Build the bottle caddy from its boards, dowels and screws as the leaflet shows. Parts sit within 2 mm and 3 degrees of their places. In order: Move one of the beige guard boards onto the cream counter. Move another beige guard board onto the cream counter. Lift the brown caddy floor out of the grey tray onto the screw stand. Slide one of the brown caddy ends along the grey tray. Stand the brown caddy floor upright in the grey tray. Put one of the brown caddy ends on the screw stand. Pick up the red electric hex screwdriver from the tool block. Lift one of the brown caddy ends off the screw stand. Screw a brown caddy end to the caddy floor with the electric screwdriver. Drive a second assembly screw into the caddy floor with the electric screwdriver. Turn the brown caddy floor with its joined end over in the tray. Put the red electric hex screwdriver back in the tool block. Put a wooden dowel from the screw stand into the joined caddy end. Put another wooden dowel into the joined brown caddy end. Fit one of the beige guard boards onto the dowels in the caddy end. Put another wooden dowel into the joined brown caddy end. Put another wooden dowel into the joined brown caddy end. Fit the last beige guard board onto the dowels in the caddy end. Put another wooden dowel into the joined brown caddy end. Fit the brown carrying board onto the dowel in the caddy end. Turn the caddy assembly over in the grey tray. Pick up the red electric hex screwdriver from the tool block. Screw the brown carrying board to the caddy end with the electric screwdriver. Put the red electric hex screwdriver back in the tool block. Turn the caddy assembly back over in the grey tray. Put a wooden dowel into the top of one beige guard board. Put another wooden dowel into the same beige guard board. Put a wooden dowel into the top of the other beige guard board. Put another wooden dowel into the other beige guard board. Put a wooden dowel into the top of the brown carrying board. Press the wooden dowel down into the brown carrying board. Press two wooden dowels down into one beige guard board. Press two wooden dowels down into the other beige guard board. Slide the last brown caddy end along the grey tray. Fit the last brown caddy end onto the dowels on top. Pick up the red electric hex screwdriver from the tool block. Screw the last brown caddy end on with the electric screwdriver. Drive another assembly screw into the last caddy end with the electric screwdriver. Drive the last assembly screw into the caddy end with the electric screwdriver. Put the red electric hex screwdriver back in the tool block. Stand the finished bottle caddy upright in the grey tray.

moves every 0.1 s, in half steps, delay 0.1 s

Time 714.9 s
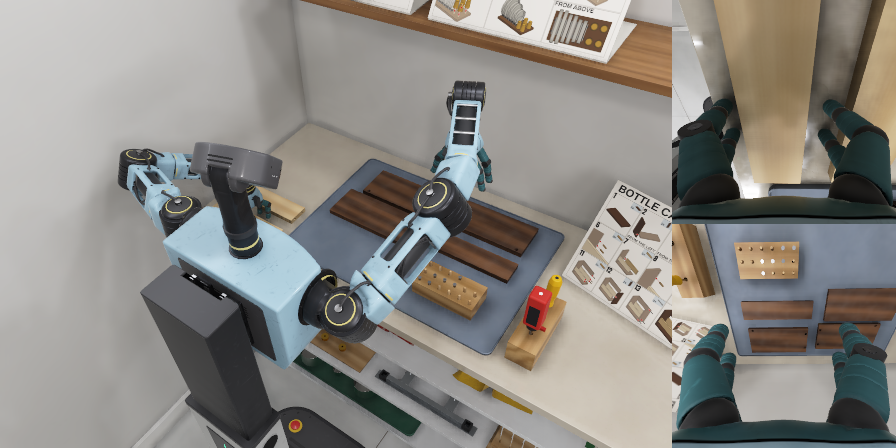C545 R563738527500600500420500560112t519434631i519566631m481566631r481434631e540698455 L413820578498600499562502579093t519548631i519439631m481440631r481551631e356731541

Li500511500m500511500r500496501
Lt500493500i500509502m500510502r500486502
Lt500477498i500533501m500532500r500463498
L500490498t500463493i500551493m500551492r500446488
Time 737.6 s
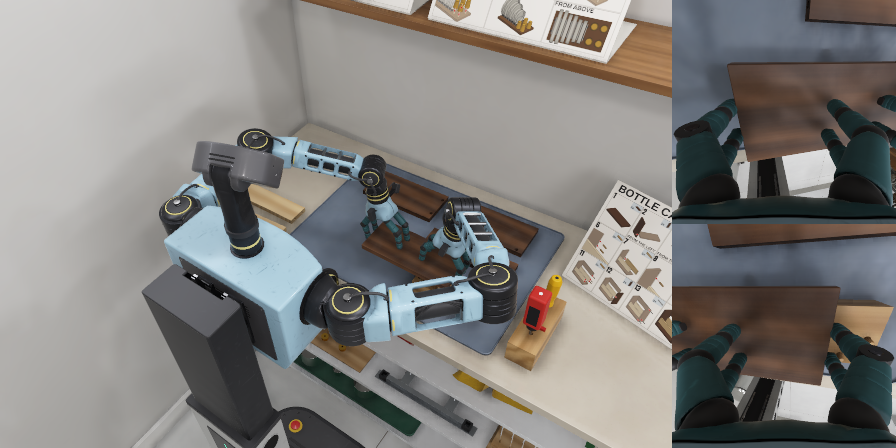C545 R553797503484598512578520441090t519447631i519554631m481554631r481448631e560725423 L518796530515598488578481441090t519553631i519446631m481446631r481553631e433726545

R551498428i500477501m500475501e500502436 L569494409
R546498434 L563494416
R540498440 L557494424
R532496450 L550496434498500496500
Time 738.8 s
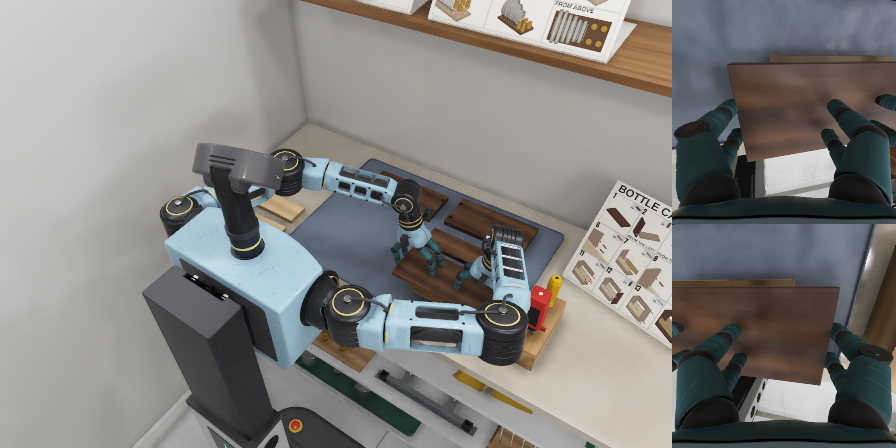C545 R571799481484598512578520441090t519447631i519553631m481553631r481448631e560727402 L536798508515598488579481441090t519553631i519446631m481446631r481553631e453729527

R486514506 L506516488
R486510506 L504510488
Rt500497500i500481502m500478502r500496500 Lt500503499i500522502m500522502r500503500
R488502506i500481503m500479503 L500500490
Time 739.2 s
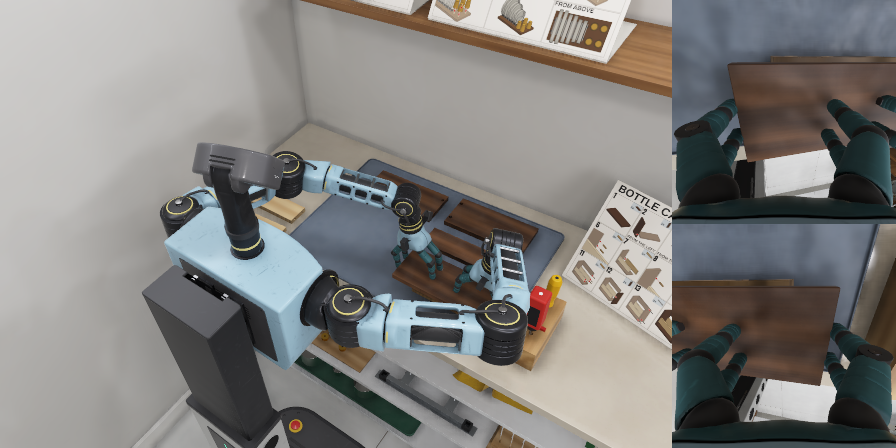C545 R571802481485598512578519441090t519447631i519553631m481553631r481447631e560728403 L536800508515598489579481441090t519553631i519446631m481446631r481553631e454731527

R492502504502500504500i500482503r500497500 L500498494t500503500i500521503m500521503r500503500
R496502500m500479503 L498498496i500520502m500520502
R498502498i500483502m500480502 L496498498498500498500i500518502
R498502498m500482502 L494498498m500517502
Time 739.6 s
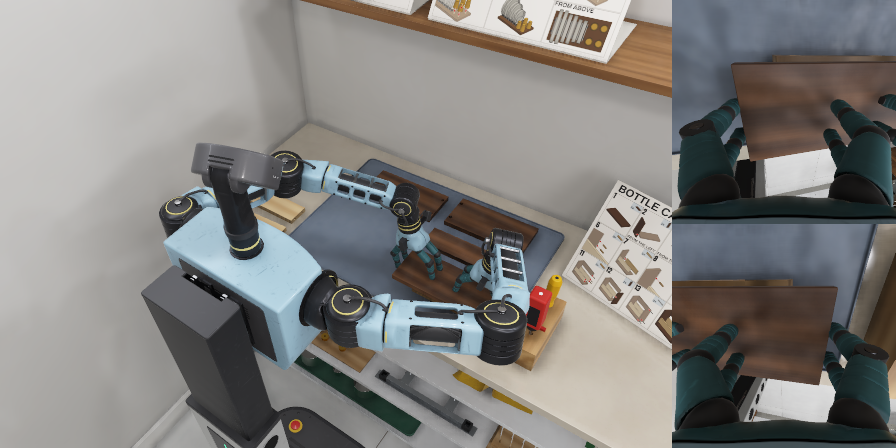C545 R572802480484598512578519440091t519444631i519551632m481551633r481444631e560728403 L535801508515598488578481441091t519557631i519449632m481449632r481556631e453731528

R500502496i500487501m500485501 L494498500i500515501m500515501
R504498494i500490501m500487501 L490494502i500512501m500512501
R508492490i500492501m500490500 L486488506i500509501m500509501
R508474490i500496500m500493500 L484470506i500506500m500506500
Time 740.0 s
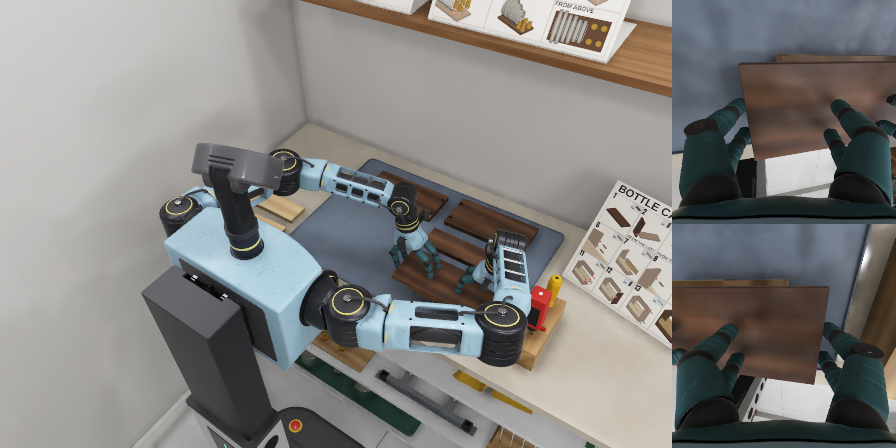C545 R573802479484598512578520441085t519444631i519546633m481546633r481444631e560728402 L534800509515598488578481441085t519557631i519455633m481455633r481556631e452731529

R506454492i500499500m500497500 L486452506i500502500m500502500
R502442494i500506499m500502499 L488442504i500497499m500497499
R500444494i500511498m500510499 L490444504i500488498m500488498
R500460498i500512498m500513498 L494460502i500487498m500487498
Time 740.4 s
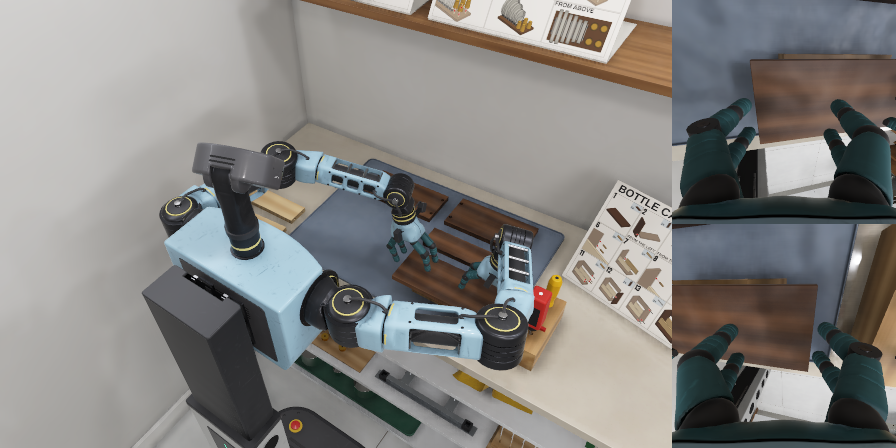C545 R575795478483598513578521441085t519444631i519545633m481543633r481444631e559727400 L532793510516598488578480441083t519557631i519457633m481457633r481556631e449727532

Rm500511498 Li500489498m500489498
R500492500i500505499m500507499
Rm500504499
hold
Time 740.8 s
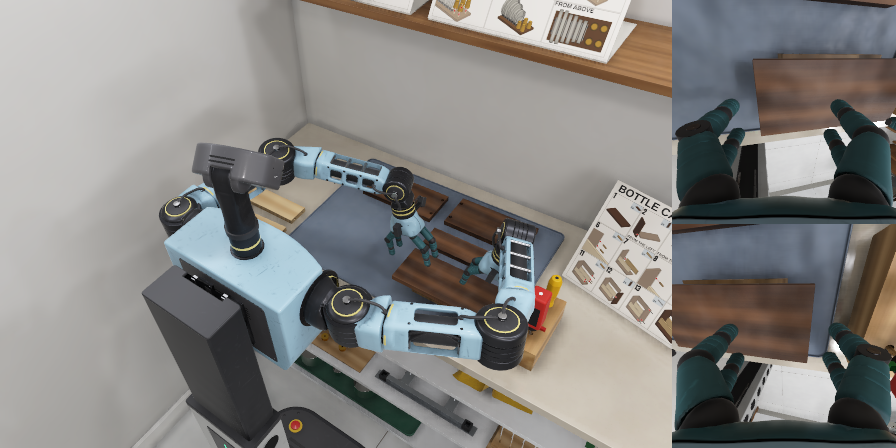C545 R575791478483598513578521441095t519444631i519555631m481554631r481444631e559726399 L532789510516598488578480441095t519557631i519445631m481445631r481556631e449725533

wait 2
R496498500 L496498500
R494498502 L494498502
hold
R494498502
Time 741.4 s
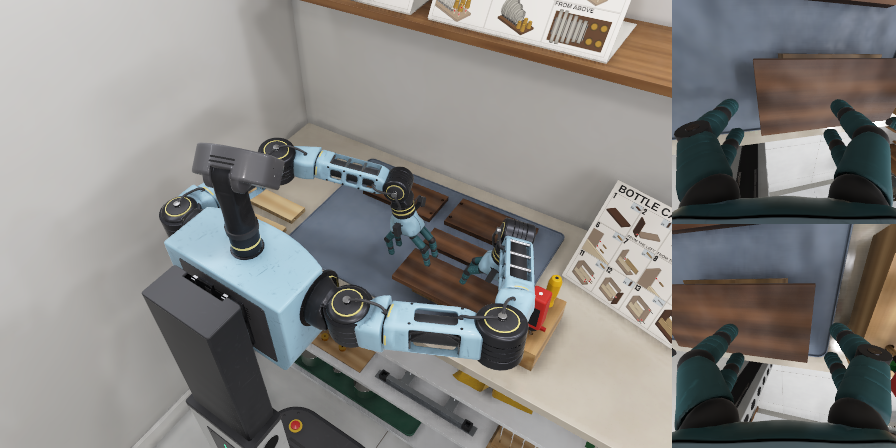C545 R575791478483598513578521441095t519444631i519556631m481556631r481444631e559726399 L532789510516598488578480441096t519557631i519444631m481445631r481556631e449725533

hold
L496500500
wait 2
R496476498 L496482500
R494454496 L496464498
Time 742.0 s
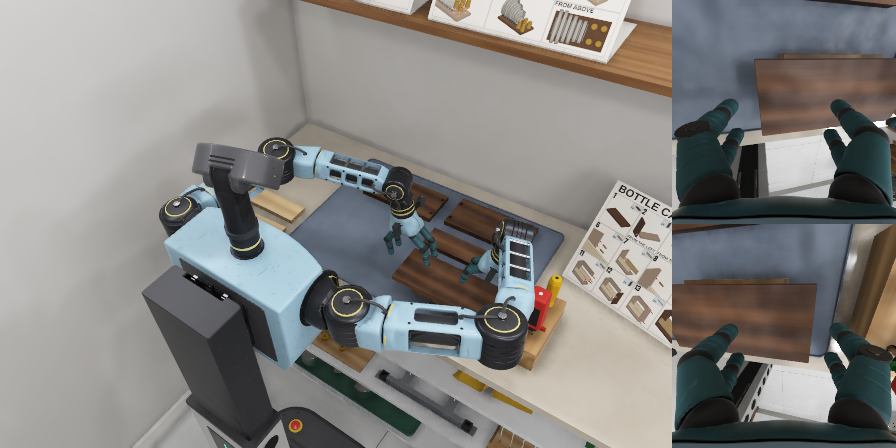C545 R575791478483598513578521441095t519444631i519556631m481556631r481444631e559726399 L532789510516598488578480441096t519557631i519444631m481445631r481556631e448725533

R488432488 L496452498
R478424474 L496454498
R466428460 L496462500
R458442448 L496472500
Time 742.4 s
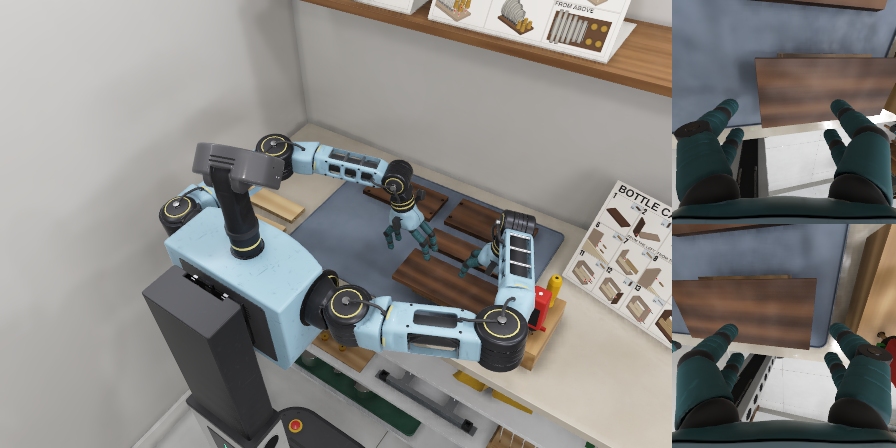C545 R573782477483598513578521441095t519444631i519556631m481556631r481444631e558724396 L532783510516598488578480441096t519557631i519444631m481444631r481556631e448722533

R458456446 L496482500
R462468450
R468476462
R476484472
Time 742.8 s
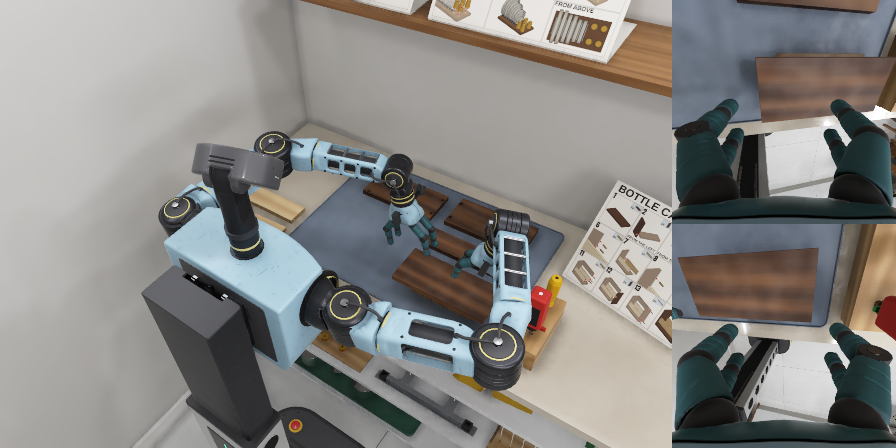C545 R567773468484598513578521441095t519444631i519556631m481556631r481444631e555725387 L532779510516598488578480441096t519557631i519444631m481444631r481556631e448720533

R484490482
hold
hold
hold
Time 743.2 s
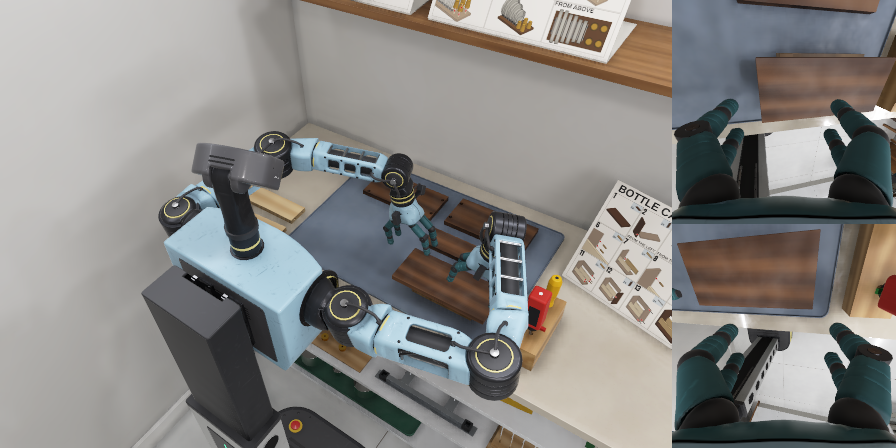C545 R564771464483598513578521441095t519444631i519556631m481556631r481444631e553725384 L532779510516598488578480441096t519557631i519444631m481444631r481556631e448720533

hold
B500499497
B501498490
B502495478
B504492466
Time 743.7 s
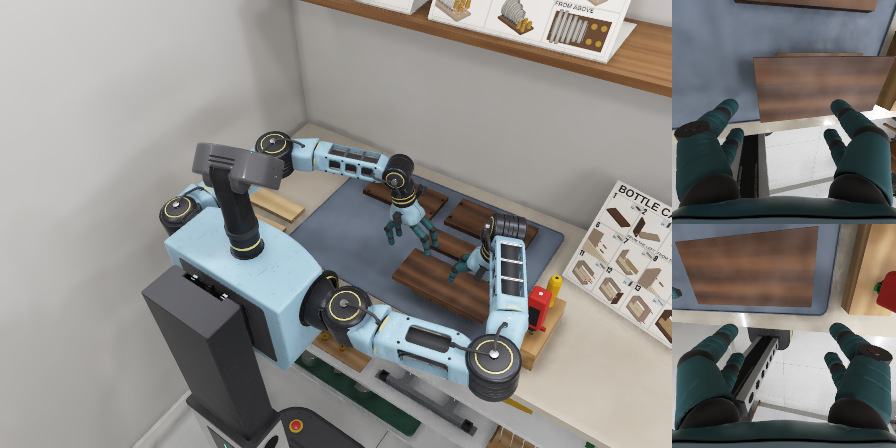C545 R564771463483598513577521440095t519444631i519556631m481556631r481444631e553725382 L533779509516598487578480440096t519557631i519444631m481444631r481556631e449720533

L500500496 B505489456
B506487446
B506485438
B506483431
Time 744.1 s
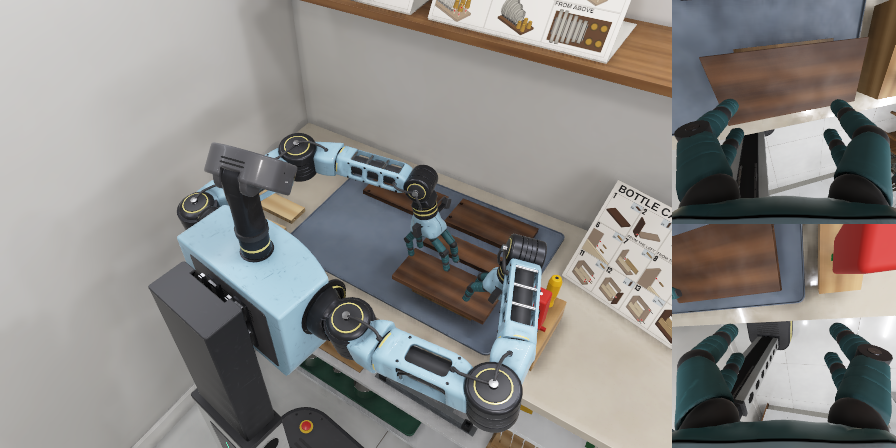C545 R572771445485598515569521431095t519444631i519556631m481556631r481444631e550725367 L546779495514598485570480431096t519557631i519444631m481444631r481556631e466720529

B507481426
B507481422
B507481420
B507481420
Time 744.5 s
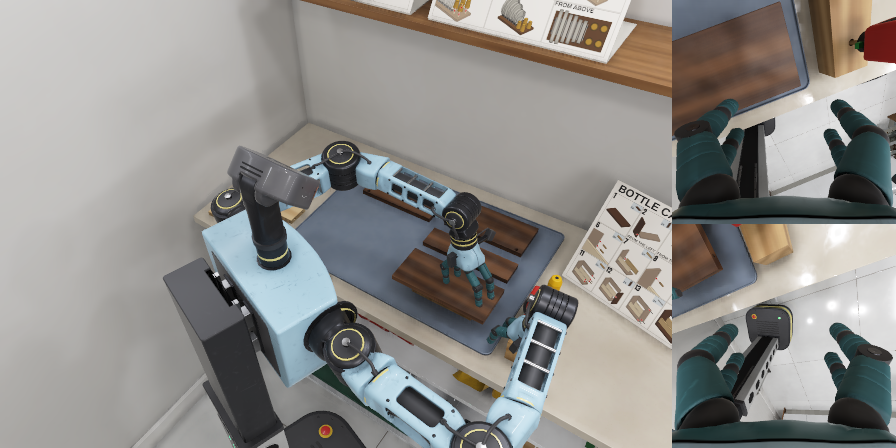C545 R578771412488598518552521417095t519444631i519556631m481556631r481444631e540725341 L564779467510598483553480418096t519557631i519444631m481444631r481556631e493720517

B508481423
B507482427
B506483433
B506485440
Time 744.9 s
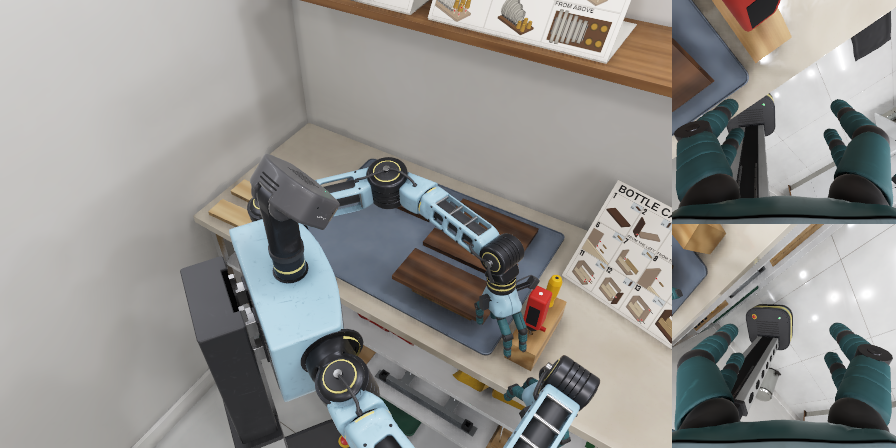C545 R577771377493598520532521408095t519444631i519556631m481556631r481444631e523725316 L575779434506598481533480408096t519557631i519444631m481444631r481556631e518720499

B506488448
B504490458
B503492469
B502495480
